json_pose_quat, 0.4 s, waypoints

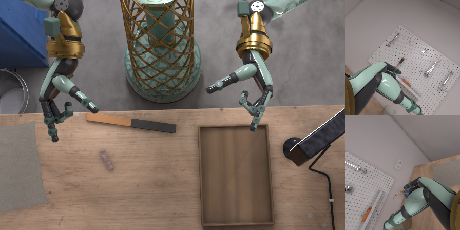R 474 -133 441, 87 49 -3, 43 -79 -43, 60, tips 13 -11 103, 13 89 104, 5 36 66. L 455 143 446, 68 -73 7, -71 -68 -18, 61, tips 13 11 103, 13 -89 104, 5 -37 63. Camera 566 38 1087, -16 0 -99, 3 100 0
{"right": {"position": [0.474, -0.133, 0.441], "rotation": [0.320, -0.719, -0.021, -0.617], "gripper": 0.060, "thumb": [0.013, -0.011, 0.103], "index": [0.013, 0.089, 0.104], "middle": [0.005, 0.036, 0.066]}, "left": {"position": [0.455, 0.143, 0.446], "rotation": [0.233, 0.597, -0.326, 0.695], "gripper": 0.061, "thumb": [0.013, 0.011, 0.103], "index": [0.013, -0.089, 0.104], "middle": [0.005, -0.037, 0.063]}}

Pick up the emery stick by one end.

{"right": {"position": [0.478, -0.130, 0.404], "rotation": [0.299, -0.756, -0.040, -0.581], "gripper": 0.039, "thumb": [0.013, 0.006, 0.096], "index": [0.013, 0.073, 0.095], "middle": [0.005, 0.037, 0.063]}, "left": {"position": [0.473, 0.124, 0.416], "rotation": [0.231, 0.610, -0.370, 0.661], "gripper": 0.039, "thumb": [0.013, -0.006, 0.096], "index": [0.013, -0.073, 0.095]}}
